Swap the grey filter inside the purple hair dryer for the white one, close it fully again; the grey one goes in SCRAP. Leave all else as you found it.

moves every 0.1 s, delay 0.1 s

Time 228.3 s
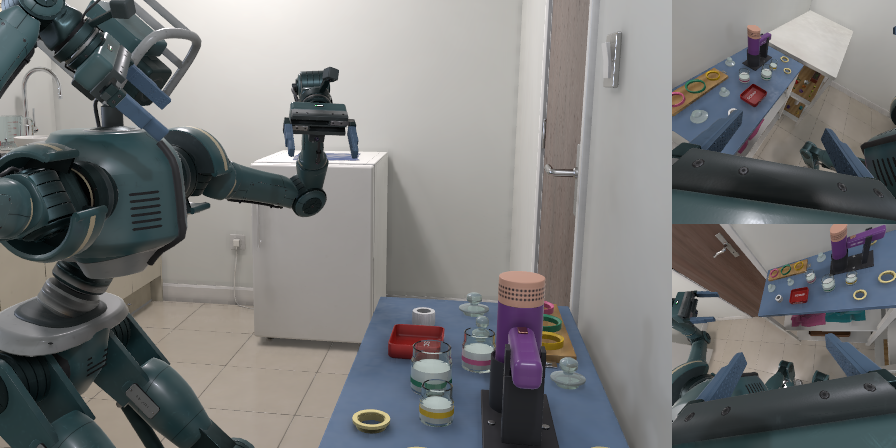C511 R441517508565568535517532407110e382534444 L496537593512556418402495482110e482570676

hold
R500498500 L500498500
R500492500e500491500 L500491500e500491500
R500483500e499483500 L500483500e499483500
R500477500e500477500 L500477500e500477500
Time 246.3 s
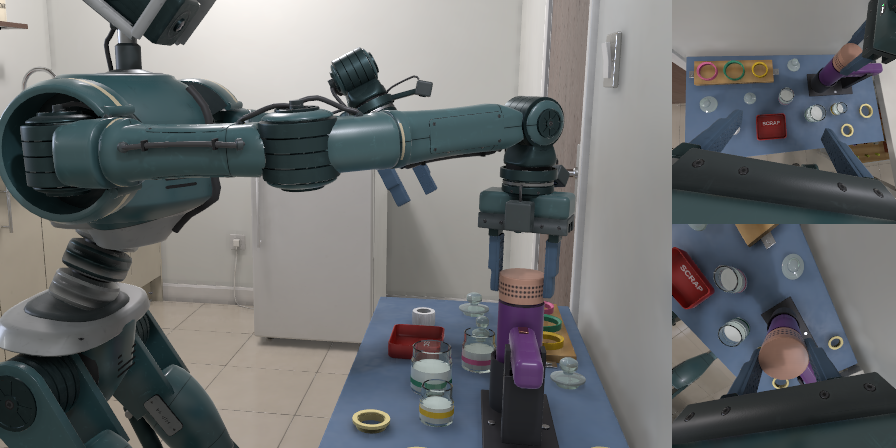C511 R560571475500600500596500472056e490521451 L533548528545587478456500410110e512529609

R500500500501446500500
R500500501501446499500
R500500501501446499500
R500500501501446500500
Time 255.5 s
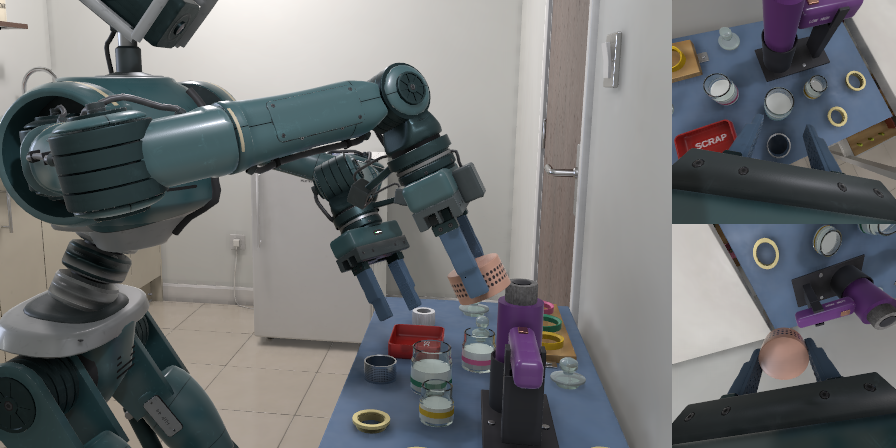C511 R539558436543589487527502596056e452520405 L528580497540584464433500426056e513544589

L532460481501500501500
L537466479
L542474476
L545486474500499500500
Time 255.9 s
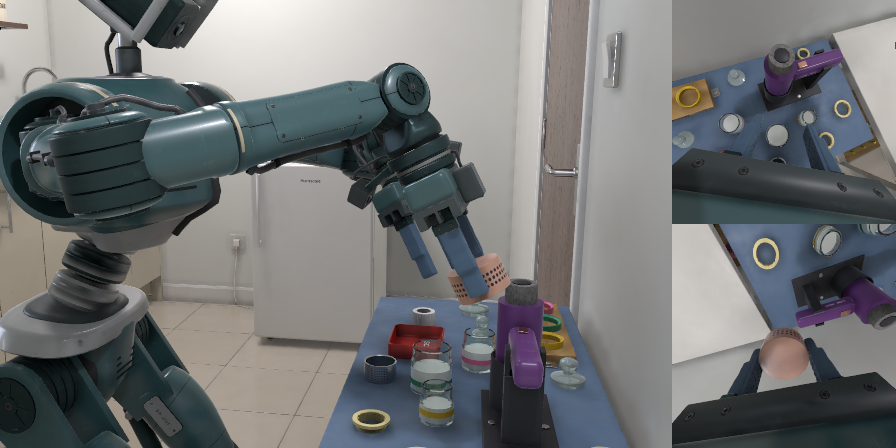C511 R539558436543589487527502596056e452520405 L544564488539585465433500426056e514534578

L545495473
L538507478500500500500
L528516484
L515521492
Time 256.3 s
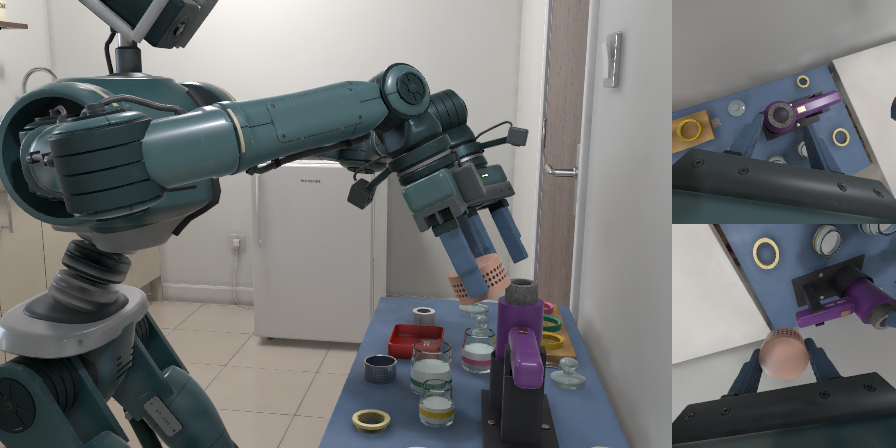C511 R539558436543589487527502596056e452520405 L561564478538586465433500426056e512532564

L505522497
L500514500
L500505501
L500501500
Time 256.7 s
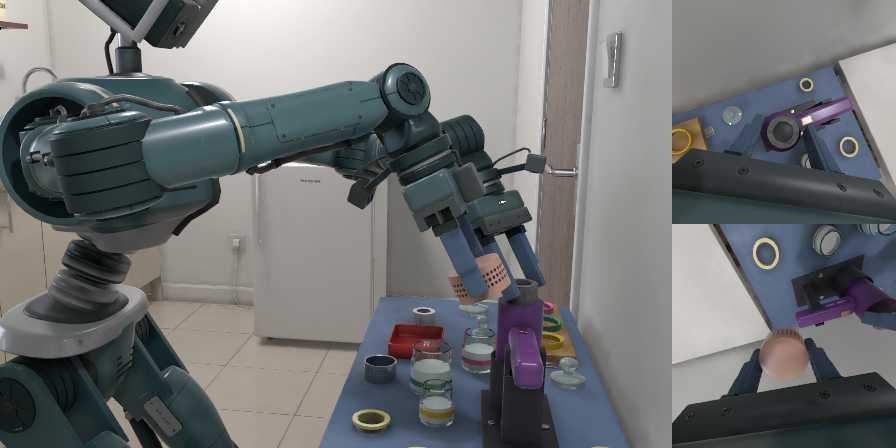C511 R539558436543589487527501596056e452520405 L563571477539585465433500426056e511534563

hold
hold
hold
L500500500500500500497
hold
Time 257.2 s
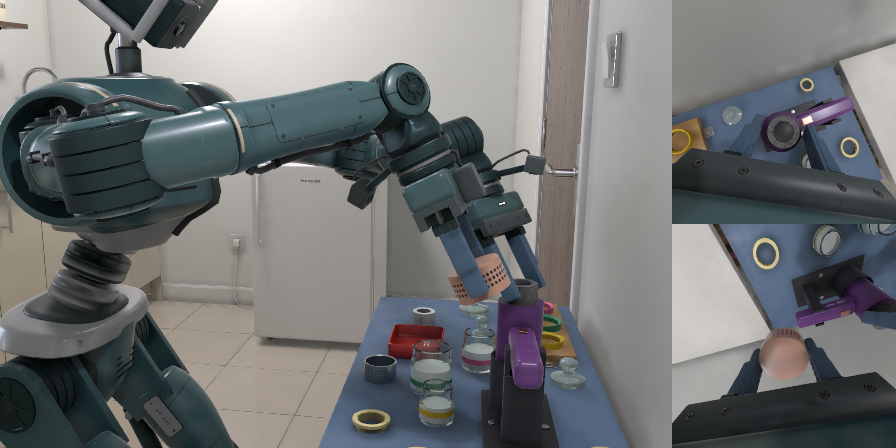C511 R539558436543589487527502596056e452520405 L563571477539585465433500426056e511534563

hold
L500500500500500500497
hold
L500500500500500500497
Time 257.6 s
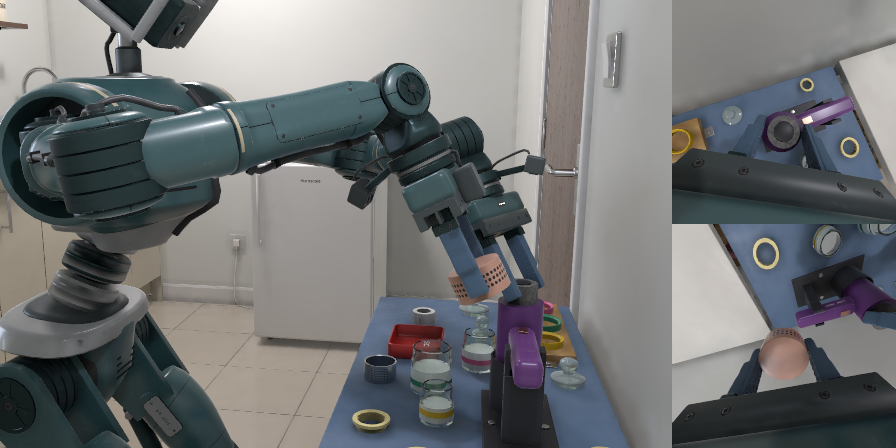C511 R539558436543589487527502596056e452520405 L563571477539585465433500426050e511534563

hold
L500500500500500500497
hold
L500500500500500500497
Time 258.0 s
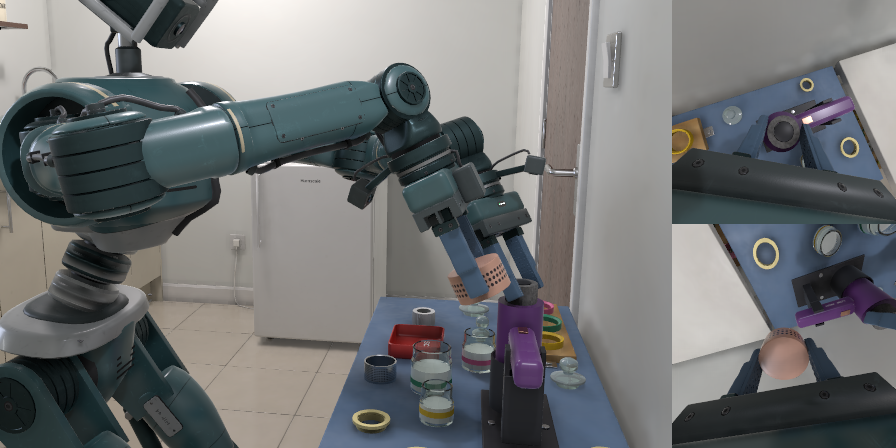C511 R539558436543589487527502596056e452520405 L563571477539585465433500426044e511534563

hold
L500500500500500500497
hold
hold
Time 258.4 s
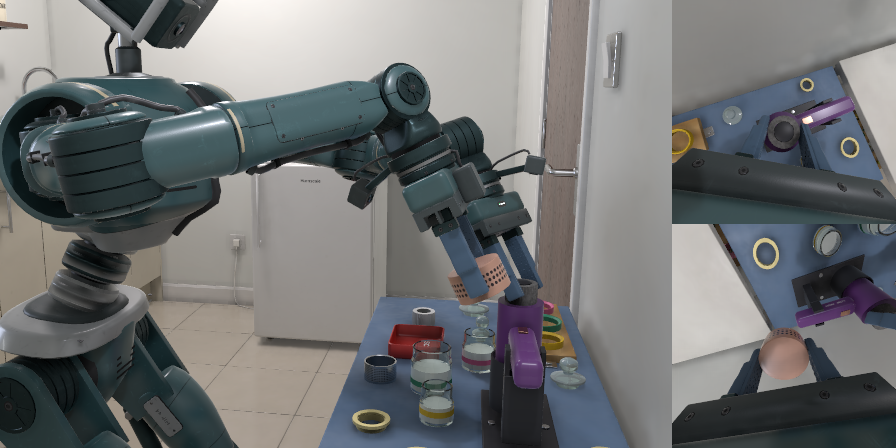C511 R539558436543589487527502596056e452520405 L563571477539585465433500426040e511534563

L500495500
L500487500
L500479500
L499477500
L499481501
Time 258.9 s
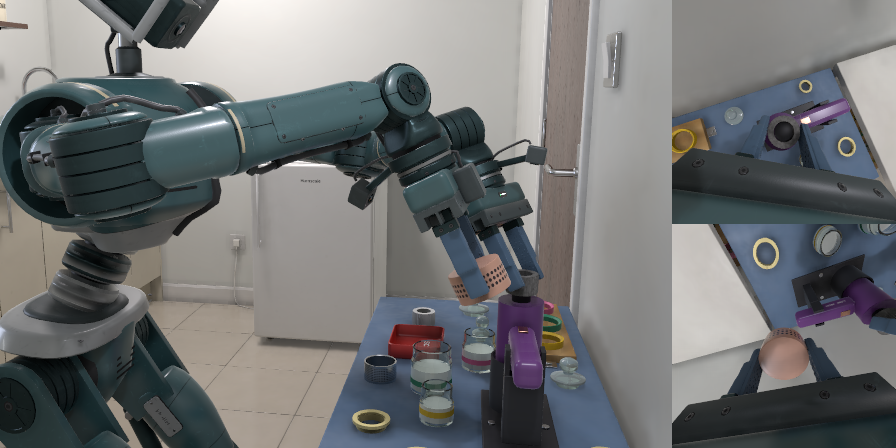C511 R539558436543589487527501596056e452520405 L563566477539585465433500426040e511531563

L499490501
hold
L501501500
hold
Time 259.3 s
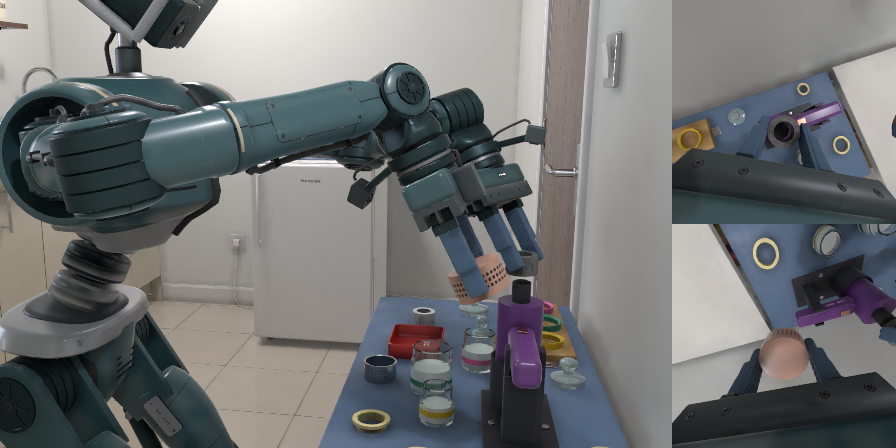C511 R539558436543589487527502596056e452520405 L563562477539585465433500426040e511529563

L498500504
L494498511
L488498524
L482500537
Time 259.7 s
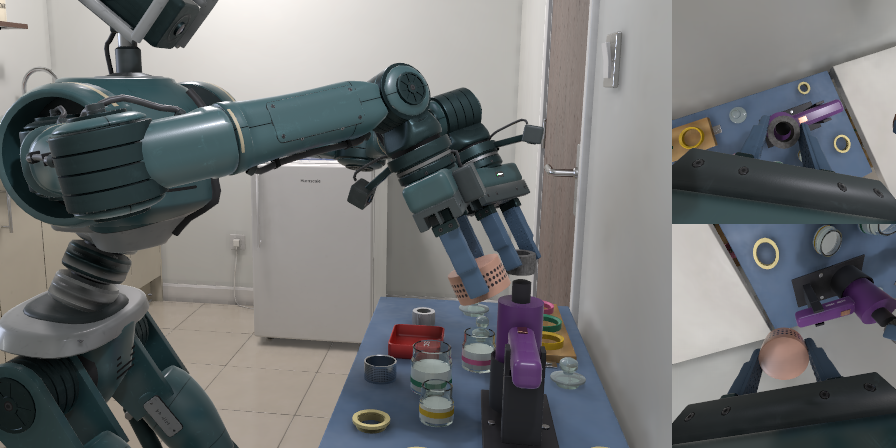C511 R539558436543589487527501596056e452520405 L561561480539585465433500426040e513531569

L478505544
L476511546
L476519545
L478527541
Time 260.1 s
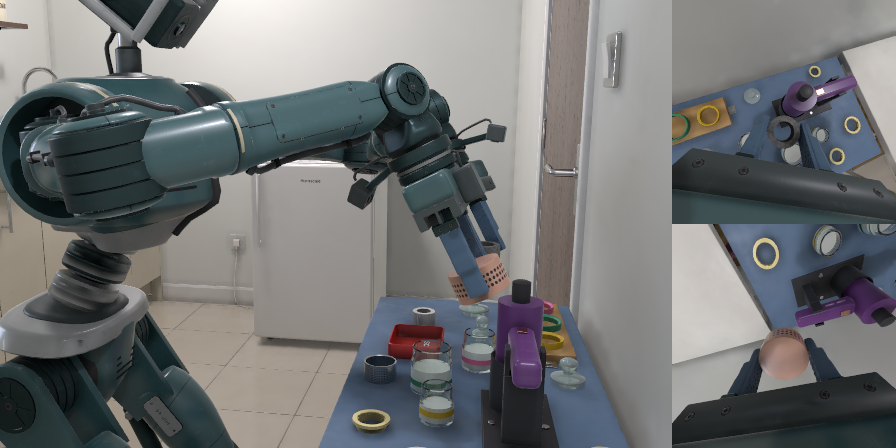C511 R539558436543589487527501596056e452520405 L552564499539585465433500426040e514536591

L480533538500499501500
L481536536
L482537535
L482537534
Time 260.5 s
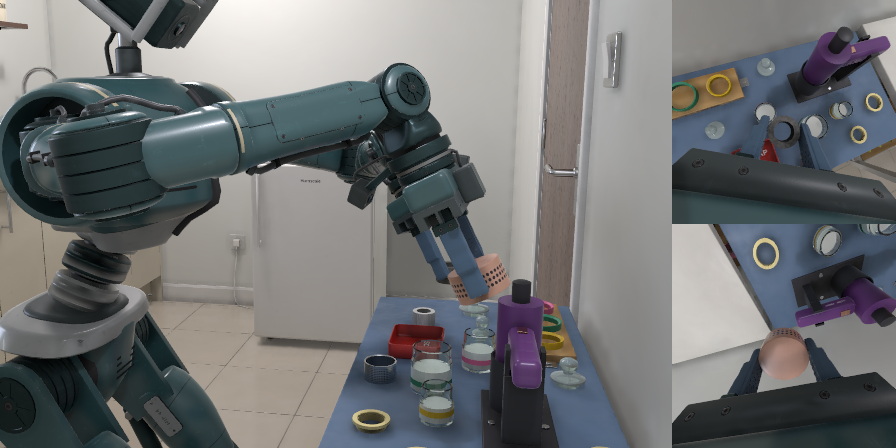C511 R539558436543589487527501596056e452520405 L543578515539585465434500425040e509545609

L483538533500499500500
L484539531
L488538522500499501500
L494536510
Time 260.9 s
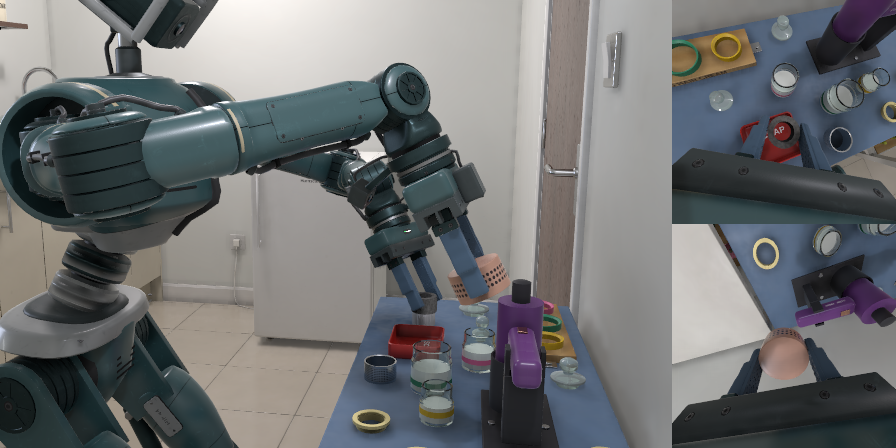C511 R539558436543589487527501596056e452520405 L536595529540585466435500424040e501552622

L499531502
L501525500
L500517500
hold
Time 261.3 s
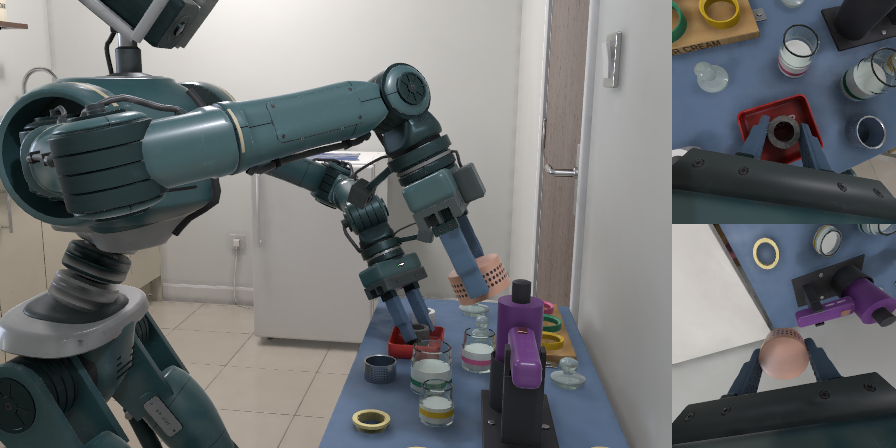C511 R539558436543589487527502596056e452520405 L536608531539585466435500424040e499557623

L500502500
hold
hold
L500501500500500500513
L500500500
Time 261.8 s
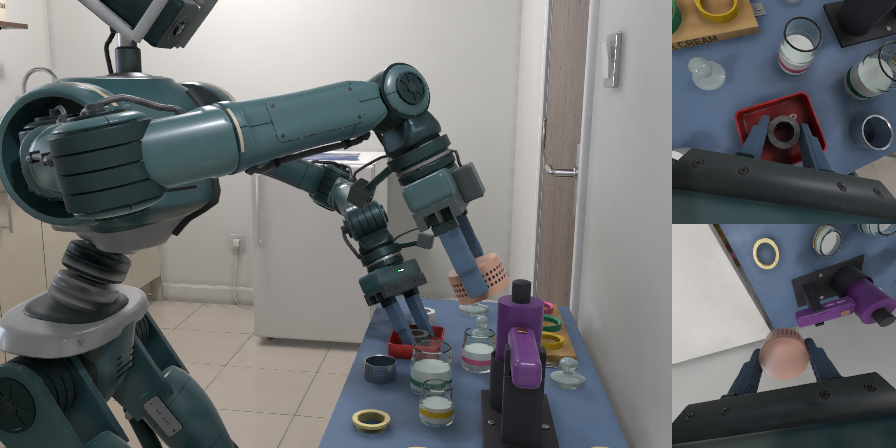C511 R539558436543589487527502596056e452520405 L536608531540585466435500424046e499558623

hold
L500497500
L500490500
L500480500
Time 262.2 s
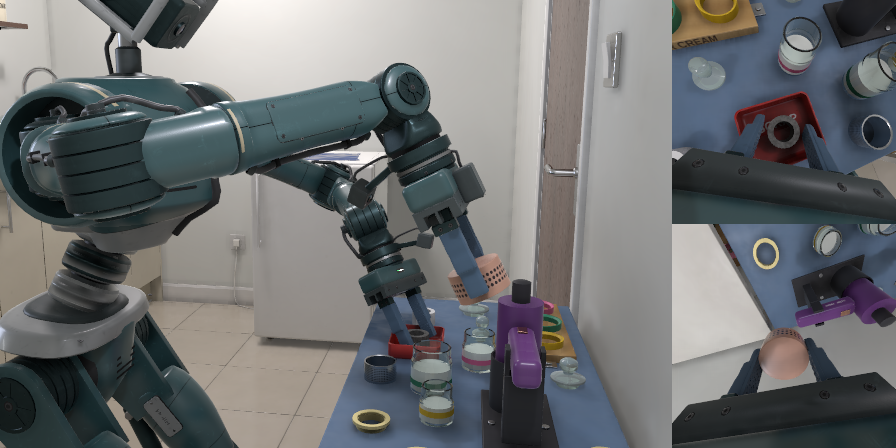C511 R539558436543589487527502596056e452520405 L536606531540585466435500424053e499557623

L501472502
L501471507500498500500
L505481521500491500500e498486512
L508494535500484500500
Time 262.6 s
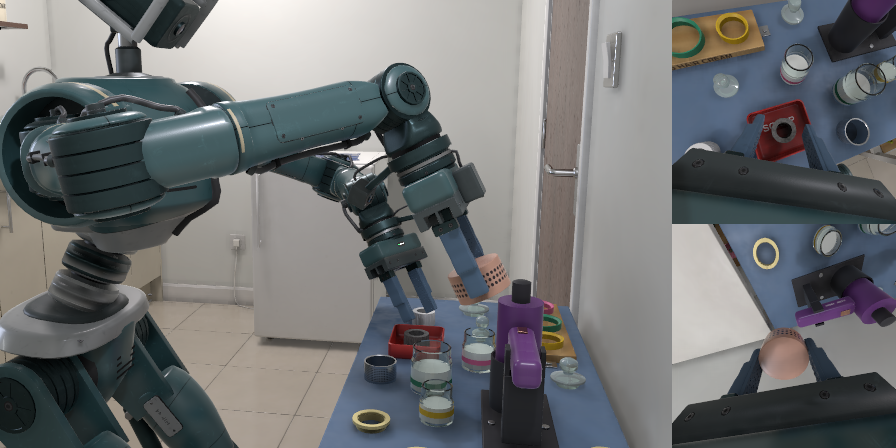C511 R539558436543589487527501596056e452520405 L537596535542585468439500421053e500552626

L509499542500481501500
L509501544500481501500
L509500542500481500500
L508502540501482500500
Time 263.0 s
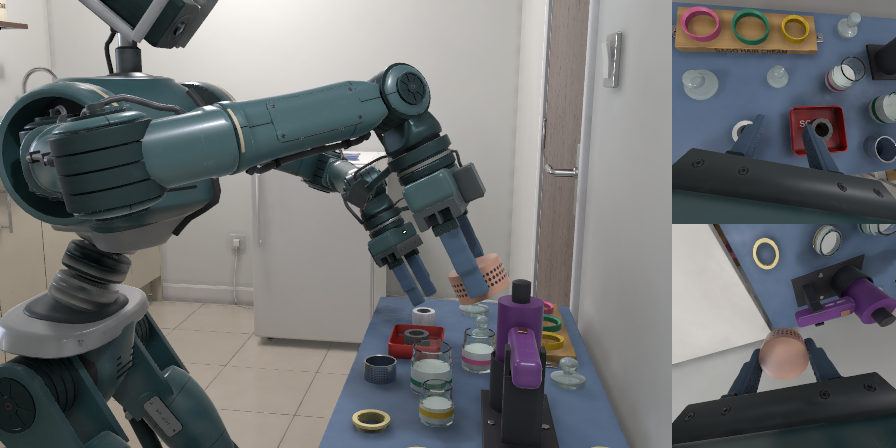C511 R539558436543589487527501596056e452520405 L541595554549585481464499407053e493549636

L507507530501487500500
L504512516500493500500
L501510507500497500500
hold
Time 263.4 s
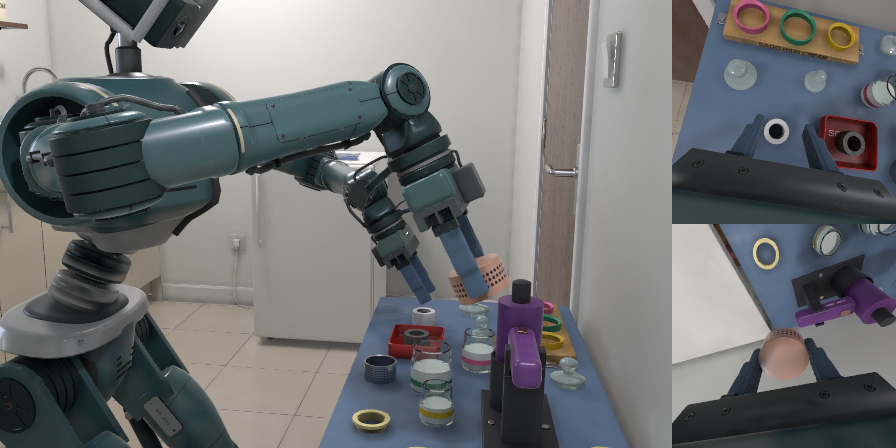C511 R539558436543589487527502596056e452520405 L543599563551585488477500403053e490550639

hold
hold
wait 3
L500505502500499500497
L500511503
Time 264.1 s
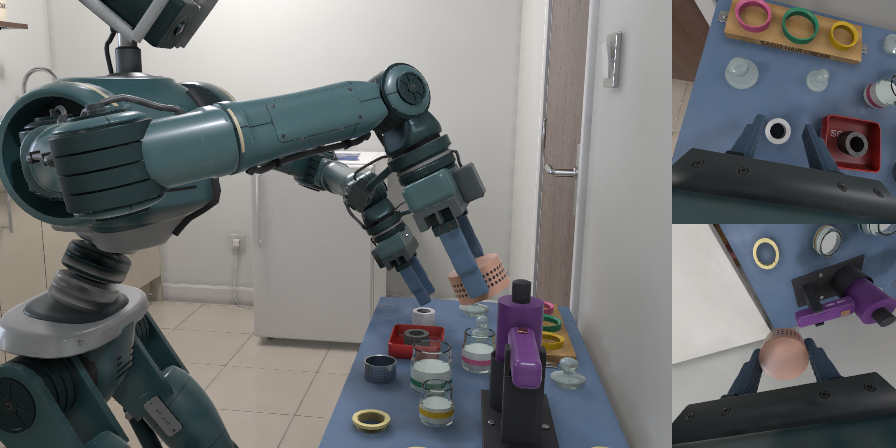C511 R539558436543589487527501596056e452520405 L542600563551585488478500403050e489550639

L500516503500500500500
L500518501
L500517500
L500513500
